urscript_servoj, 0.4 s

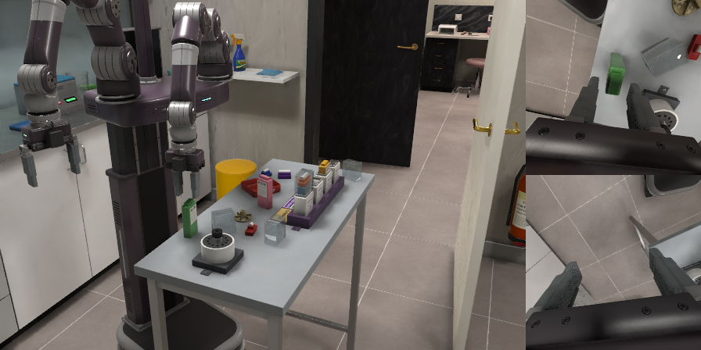R joints 59 18 28 103 0 30 -59, 245 -496 263, 0 0 -100, 0 100 0, 94. L joints -53 58 10 84 0 28 -13, 330 -174 135, 0 1 -100, 91 41 0, 40. Torso joints 906. Base. Camera 1335 -962 696, -62 68 -38, 74 67 -1
servoj([1.0254, 0.3227, 0.4927, 1.7988, -0.0026, 0.5274, -1.0234]) # right
rq_move(0) # right
servoj([-0.9301, 1.0060, 0.1797, 1.4683, -0.0026, 0.4944, -0.2188]) # left
rq_move(146) # left
set_torso([0.906])
set_base([0.000, 0.000, 0.0000])

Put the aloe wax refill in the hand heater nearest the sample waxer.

servoj([1.0256, 0.3241, 0.4921, 1.7971, -0.0022, 0.5288, -1.0239]) # right
servoj([-0.9276, 1.0268, 0.1836, 1.4526, 0.0025, 0.4816, -0.2261]) # left
set_base([0.000, 0.000, -0.0001])
